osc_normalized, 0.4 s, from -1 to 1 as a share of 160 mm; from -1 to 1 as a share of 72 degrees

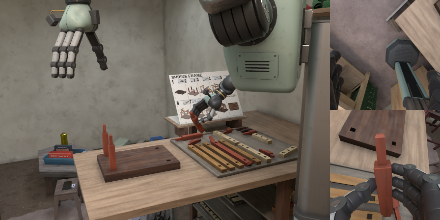R 404 -415 162, 55 47 -69, 81 -48 32, 19, tips 0 -20 144, 23 17 146, 0 16 146, -23 16 146. L 429 315 485, 0 0 -100, 0 -100 0, 126, tips 0 76 145, 23 -74 147, 0 -74 147, -23 -74 147. Base. Camera -80 901 559, 43 -87 -24, -90 -44 -3

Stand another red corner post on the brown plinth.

[0.525, 0.335, 0.023, 0.356, -0.081, -0.062, 0.94, 0.000, 0.000, 0.000, 0.000, 0.000, 0.000, 0.000, 0.000, 0.000, 0.000, 0.000, 0.000, 0.000, 0.000, 0.000, 0.000, 0.000, 0.000, -1.00, 0.000, 0.000, 0.000, 0.000, 0.000, 0.000, 0.000, 0.000, 0.000, 0.000, 0.000, 0.000, 0.000, 0.000, 0.000]
